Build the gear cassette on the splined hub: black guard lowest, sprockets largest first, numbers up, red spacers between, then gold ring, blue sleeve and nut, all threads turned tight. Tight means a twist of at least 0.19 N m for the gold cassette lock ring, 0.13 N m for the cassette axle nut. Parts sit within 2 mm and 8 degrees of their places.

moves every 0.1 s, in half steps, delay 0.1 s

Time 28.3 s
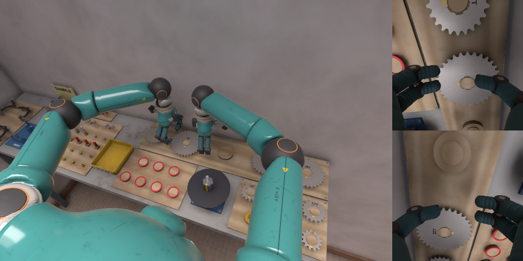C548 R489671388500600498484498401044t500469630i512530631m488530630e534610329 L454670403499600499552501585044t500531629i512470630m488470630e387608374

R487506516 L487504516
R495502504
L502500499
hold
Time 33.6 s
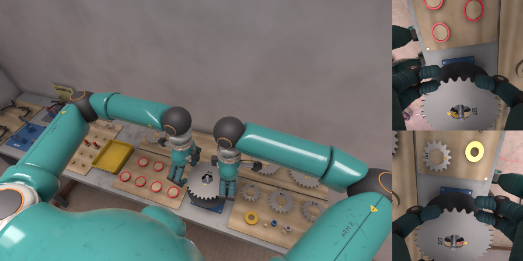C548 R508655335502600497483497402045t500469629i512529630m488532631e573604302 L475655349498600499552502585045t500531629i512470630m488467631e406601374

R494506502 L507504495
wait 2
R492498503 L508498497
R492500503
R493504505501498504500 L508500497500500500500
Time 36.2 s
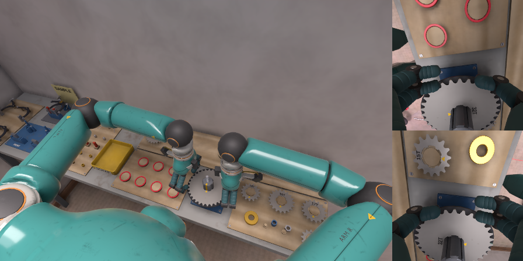C548 R509667335500600499484499401044t500469629i512529630m488530631e575611299 L474666349497600500552501585044t500531629i512470630m488469631e405608374

R514480493m500501500 L484480508
R512474493 L488476507
R509476497 L491476503
R506486498 L496484501
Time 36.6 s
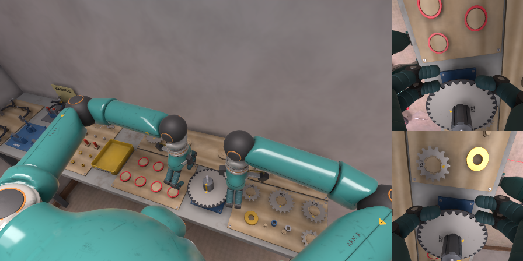C548 R512663333499600499484499401045t500469629i512530631m488531630e577608296 L471662351497600500552501585045t500532629i512470630m488470630e402605375

hold
hold
hold
R522498496 L482504504500494500500
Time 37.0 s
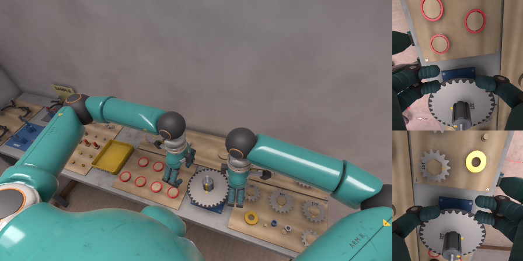C548 R513661333500600499484499401045t500469629i512530631m488531630e577607295 L470660351497600500552501585045t500532629i512470630m488470630e401604375

R544498499 L463512505499486498500
R560506523 L458532490499480496500
R565514551 L458550473499478496500
R561520573 L466548472499482498500
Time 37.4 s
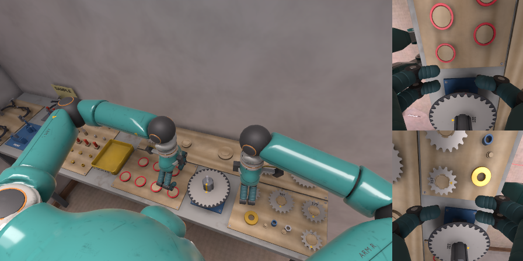C548 R523662336499600498484498401045t500469629i512530631m488531630e581606290 L463665349499600499542501591045t500532629i512470630m488470630e394606375

R549524588502500499500 L478532480500488500500
R545526594 L488518490500494500500
R544526592e475508541
R541524589e471506543
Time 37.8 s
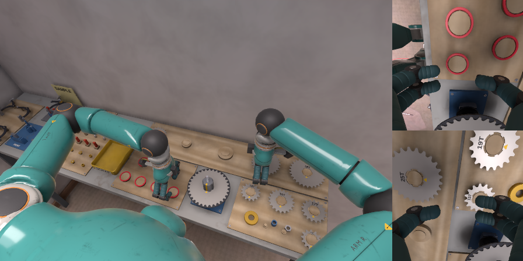C548 R534667355499600498484498401045t500469629i512530631m488531630e578609294 L458671346500600499535501594045t500532629i512470630m488470630e390611374

R539524584e469508543
R530518566
R520514544
R509504524
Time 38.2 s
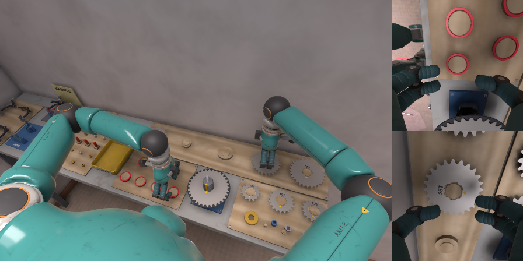C548 R542672371499600498484498401045t500469629i512530631m488531630e572610302 L459671346500600499535501594045t500532629i512470630m488470630e390612374

R503502508501500497500
hold
hold
L501516502
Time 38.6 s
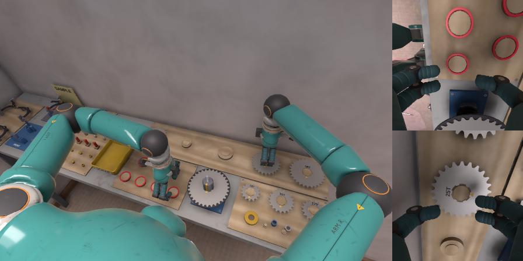C548 R543672373500600498484498401045t500469629i512530631m488531630e570611304 L459671346500600499535501594045t500532629i512470630m488470630e390611374

L501534502
L501540502
L501536502
L500530500498500501500
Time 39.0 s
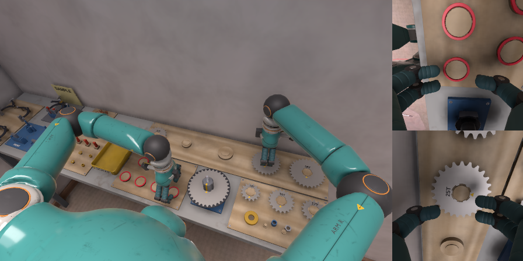C548 R543672373500600498484498401045t500469629i512530631m488531630e571611304 L459678346500600499535501594045t500532629i512470630m488470630e389615373

L500524500
L500514500
hold
L500500500
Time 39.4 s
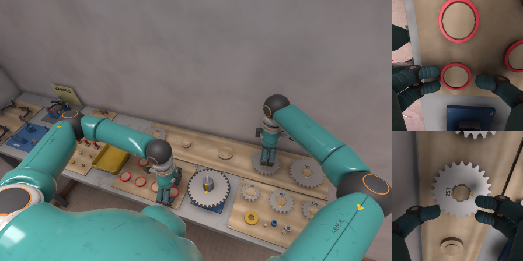C548 R543672373500600498484498401045t500469629i512530631m488531630e571611304 L459682346499600498535502594045t500532629i512470630m488470630e389618373

hold
Lt500494500i500504500m500504500
Lt500487500i500512500m500512500
Lt500491500i500509500m500509500
Lt500500499i500500499m500500499
Lt500498498i500502498m500502498
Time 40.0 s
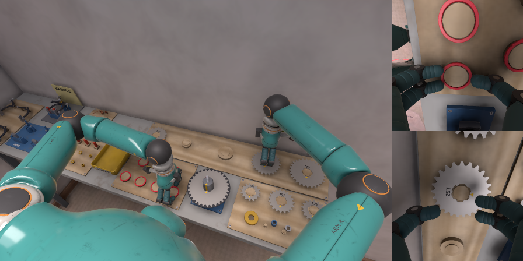C548 R543672373500600498484499401045t500469629i512530631m488531630e571611304 L459682346499600499535502594035t500526630i512474632m488474632e389618373

Li500501498m500501498
Lt500496499i500503499m500503499
hold
hold
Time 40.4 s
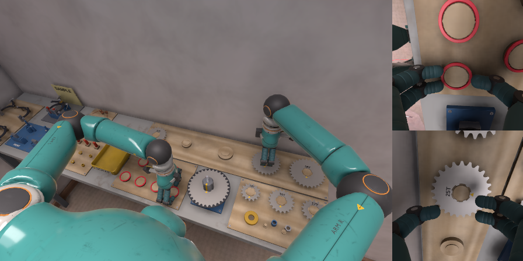C548 R543672373500600498484498401045t500469629i512530631m488531630e571611304 L459682346499600498535502594035t500526629i512474630m488474630e389618373

L500494500
L500488500e503486503
L500486500
L500482500
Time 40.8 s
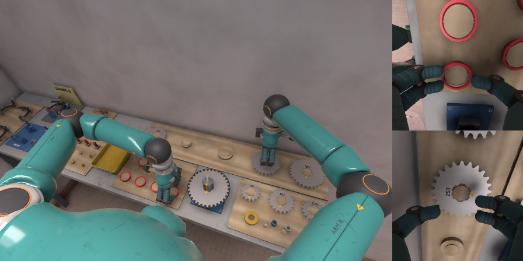C548 R543672373500600498484498401045t500469629i512530631m488531630e571611304 L459680346499600499535501594035t500526629i512474630m488474631e389617373

L500464500
L502444499
L506422498
L515404499
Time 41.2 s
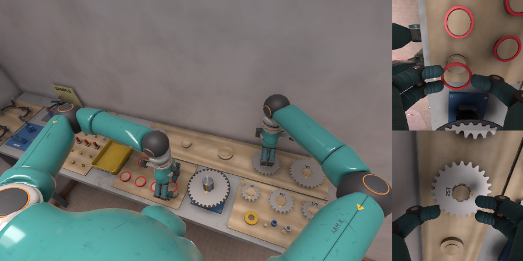C548 R543672373500600498484498401045t500469629i512530631m488531630e571611304 L459671346499600499535502594035t500526629i512474630m488474631e390612374

L535404496
L555412493
R500500500 L569422492
L578432491
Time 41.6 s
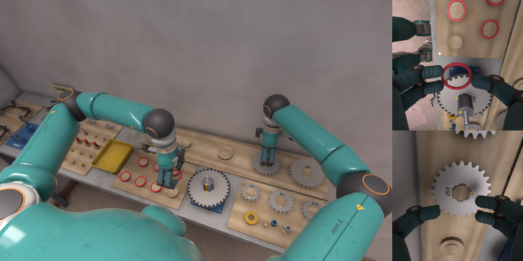C548 R543672373500600498484498401045t500469629i512530631m488531630e571611304 L468650345499600499535501594035t500526629i512474630m488474631e398601375

L590460488
L594490489
L572528493
L544552497
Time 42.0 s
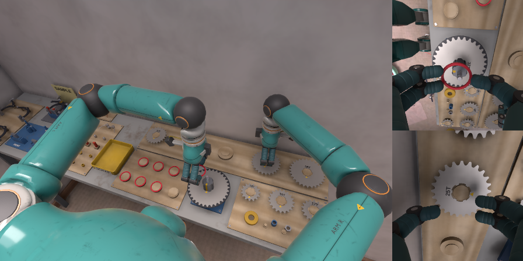C548 R543672373500600498484498401045t500469629i512530631m488531630e571611304 L487644343499600498535502594035t500526629i512474630m488474631e418595372

L517552500
L503536501
L499526498
L499522498
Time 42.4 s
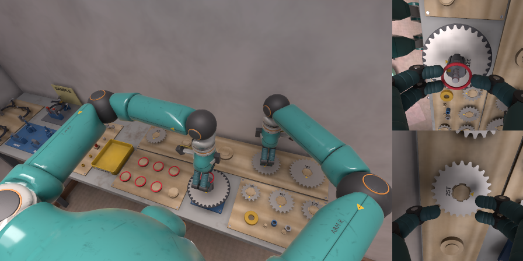C548 R542672373500600498484498401045t500469629i512530631m488531630e571611304 L491654343499600498535502594035t500526629i512474630m488474631e423600371

hold
L500504500
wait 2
L500502500
L500506500
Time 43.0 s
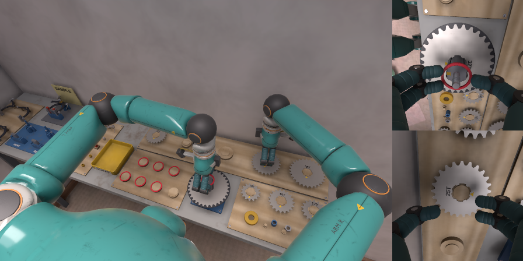C548 R543672373500600498484498401045t500469629i512530631m488531630e571611304 L491656342499600499535502594035t500526629i512474630m488474631e422602371

L500506500
L500506500
L500506500
L500506500
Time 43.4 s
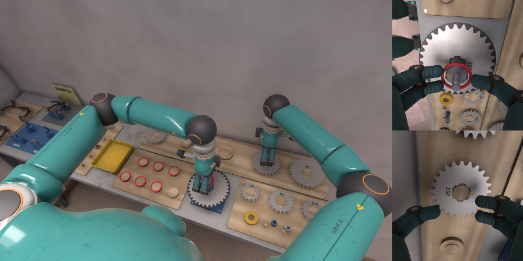C548 R543672373500600498484498401045t500469629i512530631m488531630e571611304 L491657342499600499535502594035t500526629i512474630m488474631e422602371

L500510500
L500516500
L500522500
L500528500
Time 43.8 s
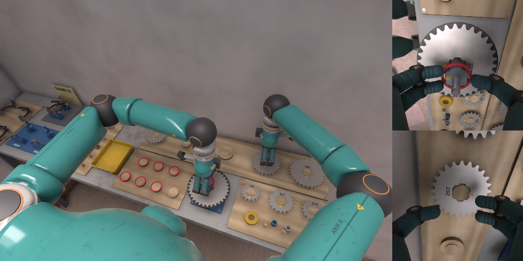C548 R543672373500600498484498401045t500469629i512530631m488531630e571611304 L491659342499600499535502594035t500526629i512474630m488474631e422604371

L500528500
L500524500
L500516500
L500508500
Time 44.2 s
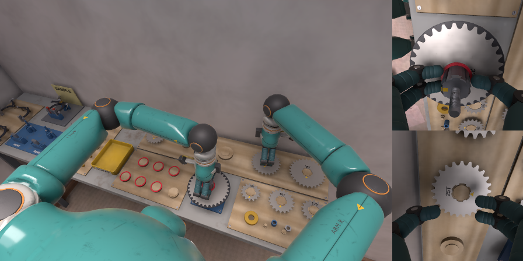C548 R543672373500600498484498401045t500469629i512530631m488531630e571611304 L491665342499600499535502594035t500526629i512474630m488474631e422607371

hold
hold
Lt500497499i500502500m500502500
Lt500499500i500501500m500501500
Lt500501500i500499500m500499500
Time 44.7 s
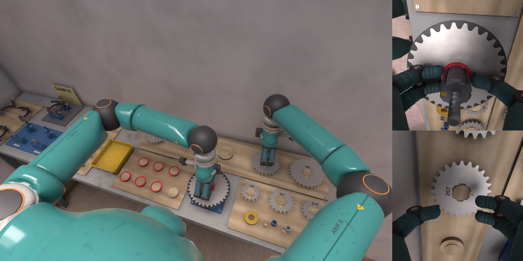C548 R543672373500600498484498401045t500469629i512530631m488531630e571611304 L491666342499600499535502594035t500526629i512474631m488474631e422608371

Lt500503500i500498500m500498500
Lt500504500i500496500m500496500
Lt500504500
Lt500503500
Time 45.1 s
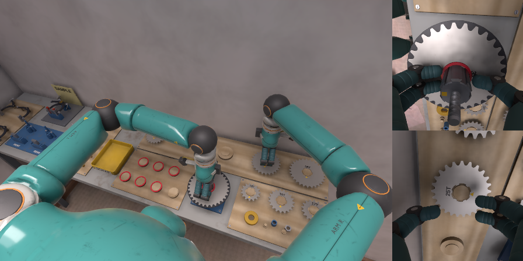C548 R543672373500600498484498401045t500469629i512530631m488531630e571611304 L491666342499600499535502594039t500528629i512472631m488472631e422608371

hold
L500502500
hold
L500496500
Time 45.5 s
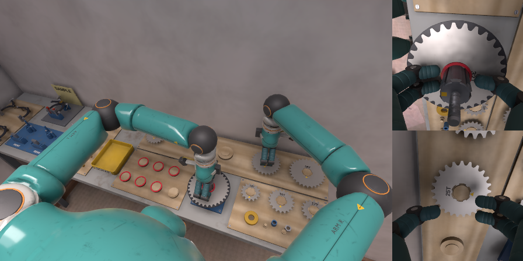C548 R543672373500600498484498401045t500469629i512530631m488531630e571611304 L491666342499600499535502594044t500531629i512470631m488470631e422608371

L500476500
L500452500
L500426500
L502410506
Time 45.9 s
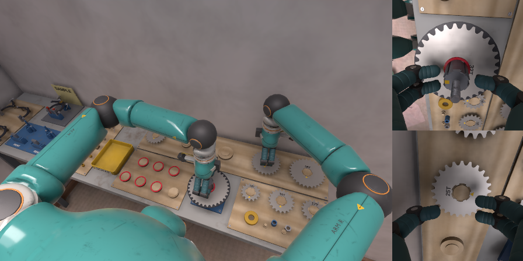C548 R543672373500600498484498401045t500469629i512530631m488531630e571611304 L491659342499600499535502594044t500531629i512470631m488470631e422605371

L512418527500504500500
L526438552500510500500
L536474576500512500500
L542512587500514500500
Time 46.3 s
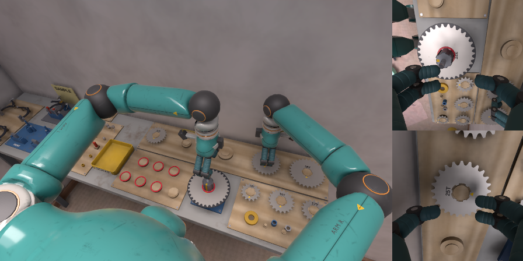C548 R543672373500600498484498401045t500469629i512530631m488531630e571611304 L495643350500600498539502592044t500531629i512470631m488470631e423595371

L542544585502512499500
L536562576502508499500
L535572572502508499500
L535576572502508499500
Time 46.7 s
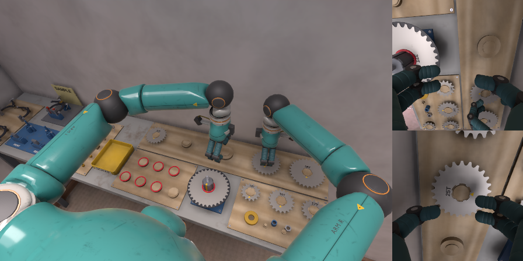C548 R543672373500600498484498401045t500469629i512530631m488531630e571611304 L503653368499600498546502589044t500531629i512470631m488470631e429598369

L534572569502506499500
L530570564504506499500
L525556551504506499500
L517536534
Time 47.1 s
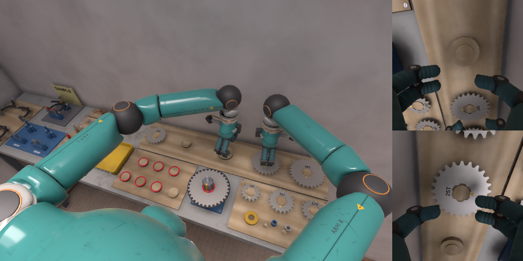C548 R543672373500600498484498401045t500469629i512530631m488531630e571611304 L510668383499600499551502586044t500531629i512470631m488470631e438605364

L509518518
hold
hold
hold
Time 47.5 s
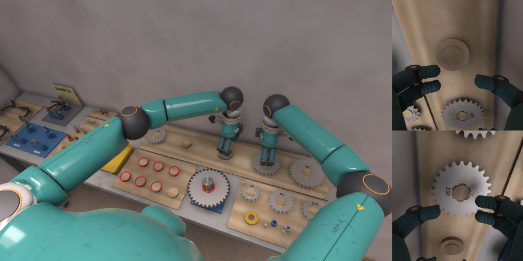C548 R543672373500600498484499401045t500469629i512530631m488531630e571611304 L512671386499600499552501586044t500531629i512470631m488470631e443607361

B500499500
B500495500
B500490500
B500485500
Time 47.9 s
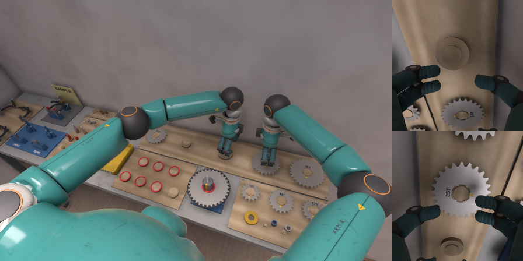C548 R543672373500600498484498401045t500469629i512530631m488531630e571611304 L513671386500600499551501586044t500531629i512470631m488470631e443607361

B499480500
B499475500
B499471501
B500469501
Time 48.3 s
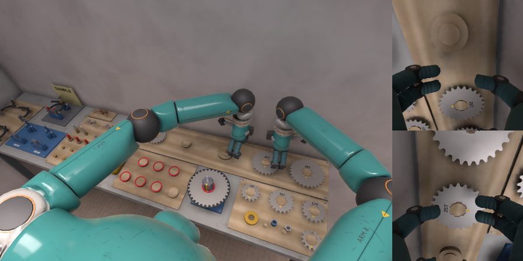C548 R552672369500600498484498401045t500469629i512530631m488531630e579611301 L522671382499600499551501586044t500531629i512470631m488470631e451607358

B500467500
B499465500
B499464500
B499464500
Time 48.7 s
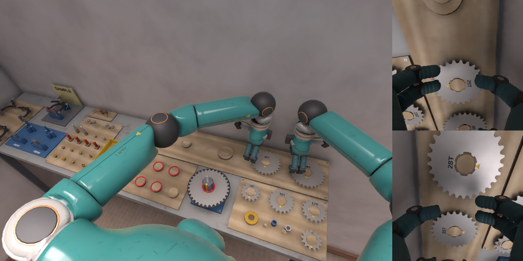C548 R566672364500600498484498401045t500469629i512530631m488531630e593611296 L536672377499600499551501586044t500531629i512470631m488470631e464607353

B499465501
B499467501
B500469500
B500472500
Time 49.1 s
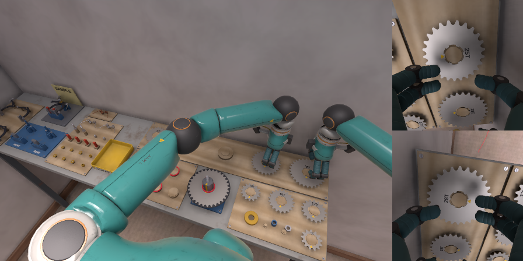C548 R581672358500600498484498401045t500469629i512530631m488531630e607611290 L550672371499600499551501586044t500531629i512470631m488470631e479607347

B499475500
B499480500
B500485500
B500489501
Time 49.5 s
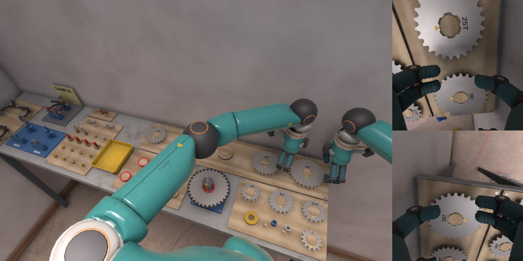C548 R590672354500600499484499401045t500469629i512530631m488531630e617611286 L560671367499600499551501586044t500531629i512470631m488470631e489607343

hold
hold
hold
hold
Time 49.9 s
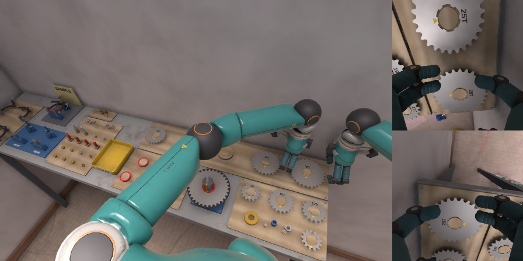C548 R592672354500600498484498401045t500469629i512530631m488531630e620611285 L561672367499600499551501586044t500531629i512470631m488470631e492607342

hold
hold
hold
hold
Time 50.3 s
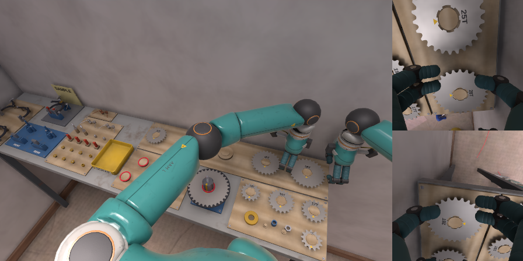C548 R592672354500600498484498401045t500469629i512530631m488531630e620611285 L561672367499600499551501586044t500531629i512470631m488470631e491607342

R502516499 L502516499
R503532497497500499500 L503532497
R501540497 L503540497498500501500
R502534499499498498500 L503536497
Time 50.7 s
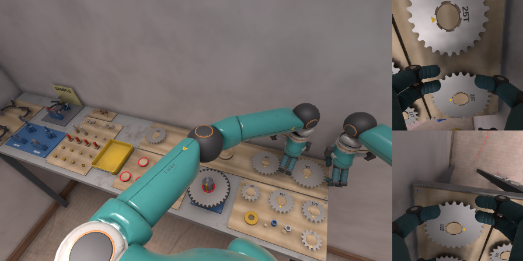C548 R592677354500600497484497401045t500469629i512530631m488531630e620612286 L561676366499600499551501586044t500531629i512470631m488470631e492609341

R501530497 L501532497
R499526498 L500526500
R500516500 L500514500
hold
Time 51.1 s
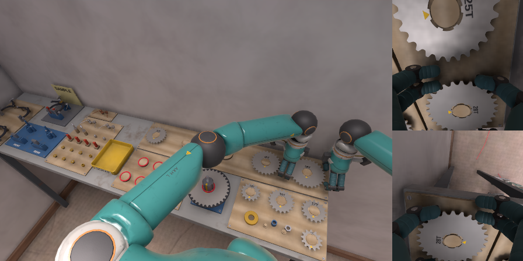C548 R592683353501600497485497401045t500469629i512530631m488531630e619616286 L562682366499600498551502586044t500531629i512470631m488470631e494613339

hold
hold
R498500501 L502500499
R494500502 L506500498
R493500505 L508500497
